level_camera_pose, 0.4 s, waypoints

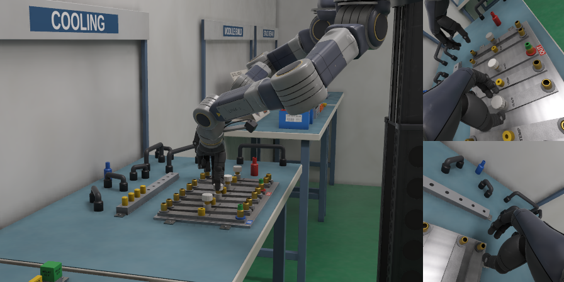R -8 348 1728, 0 100 0, -89 0 46, 36, tips 14 21 124, 24 72 125, 6 72 125, -10 41 64, -22 40 57. L 17 381 1488, 1 100 -1, -3 -1 -100, 35, tips 16 -22 125, 24 -73 126, 6 -72 125, -10 -41 64, -22 -39 56. Base. Camera 440, 0 18 98, 100 0 0
R498587682500600500411500546036t500500500i500500500m500500500r500500500l500500500 L504595622501600499497499400035t500500500i500500500m500500500r500500500l500500500 B500500500

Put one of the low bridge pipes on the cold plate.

R464589689500600500428500569035i500499500r500499503l501499502 L504578622500600499513499401036t499500500i500501500m501500500r500501502l501500503
